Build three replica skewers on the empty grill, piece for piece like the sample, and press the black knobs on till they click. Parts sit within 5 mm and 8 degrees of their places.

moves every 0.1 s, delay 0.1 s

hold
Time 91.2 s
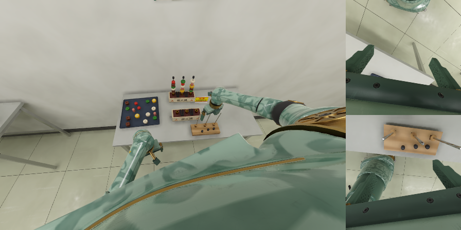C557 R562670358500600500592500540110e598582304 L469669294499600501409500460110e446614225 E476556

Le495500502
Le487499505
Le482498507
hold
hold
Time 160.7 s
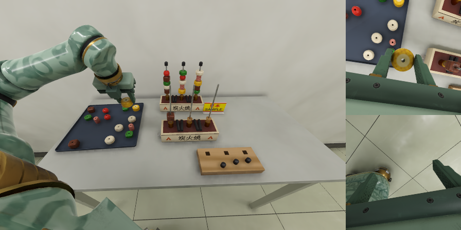C542 R626674231500600500586500450110e614580170 L457566345499591541600500503043e387538308 E530542

L551478487e548475535
Re500499500 L552478488e549468527
Re500500500 L552478488e549465520
L552478489e550468515
L553479493e551470510
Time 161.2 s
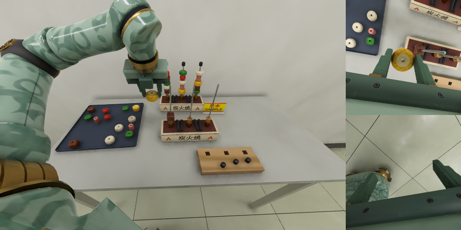C542 R626674231500600500586500450110e614580170 L485555338498591541600501503043e413524325 E530542

L553481497e552475506
L553483501
L554485505
L547487507
L534492507
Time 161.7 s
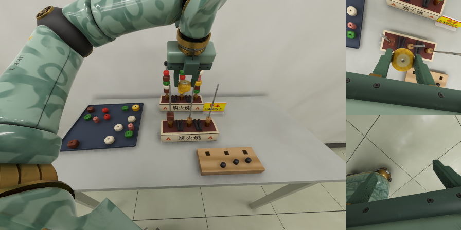C542 R626673231500600500586500450110e613580170 L512545338498591540600501503043e441511328 E530542

L520496506
hold
hold
hold
hold
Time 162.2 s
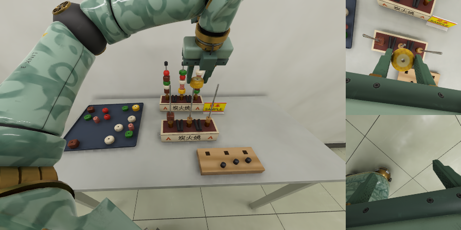C542 R626673231500600500586500450110e614580170 L520544340499591541600500503043e451509327 E530542

L500500508
L499500515
L499501518
L499502515
L499502509
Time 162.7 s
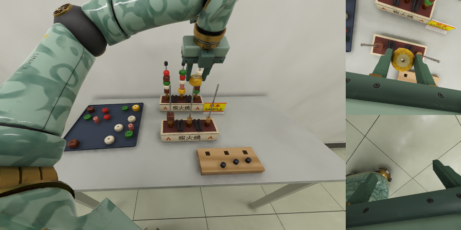C542 R626673231500600500586500450110e614580170 L520544345498591540600500503043e450510328 E530542

L499503504
L500506501
L500510499
L499514499
L499517499
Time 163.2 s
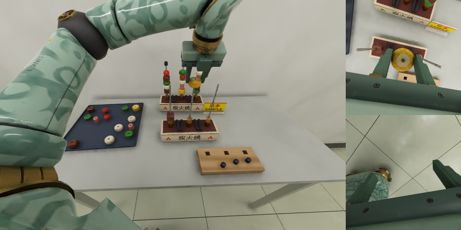C542 R626673231500600500586500450110e614580170 L520548347499591541600500503043e450512329 E530542

L499525500
L500532500
L500541500
L499546499
L499548499
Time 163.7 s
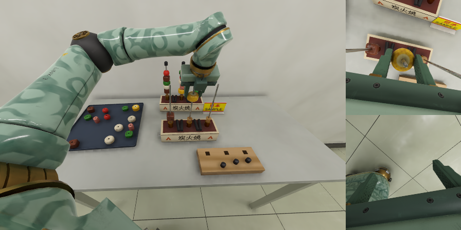C542 R626673231500600500586500450110e614580170 L520565347499591541600500503043e449521332 E530542

L499547499
L499541499
L499532499e500514501
L500522499
L500513499
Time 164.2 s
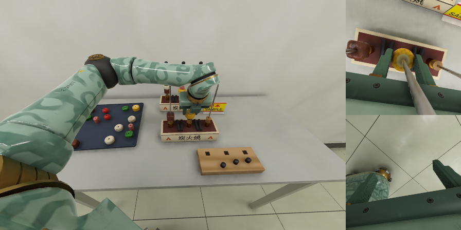C542 R626674231500600500586500450110e614580170 L520587347499591540600500503043e448535334 E530542

L500507500
L499503500
hold
hold
L499503500500500501515
hold
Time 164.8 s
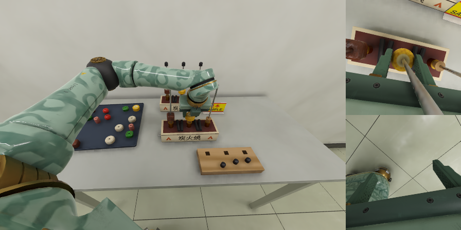C542 R626674231500600500586500450110e613581171 L520589348499591541600500503044e448537335 E530542

hold
hold
L500493499
L500485498
L500478492
